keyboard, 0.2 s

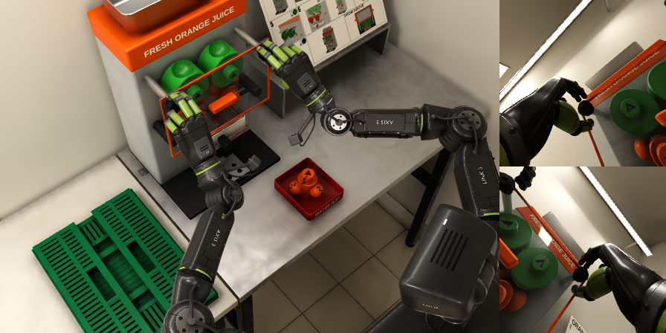R 19 902 997, -62 -1 79, -26 -94 -22, 45, tips 15 17 125, 24 77 125, 6 76 125, -10 40 66, -21 39 59. L -181 900 835, -63 1 78, -6 100 -6, 46, tips 15 -16 124, 24 -77 125, 6 -78 125, -10 -40 65, -22 -39 59. Base. Camera 1305, -2 80 60, 100 2 0

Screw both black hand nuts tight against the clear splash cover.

R> d1 f1 i15 l19 L> d1 r1 i15 l18
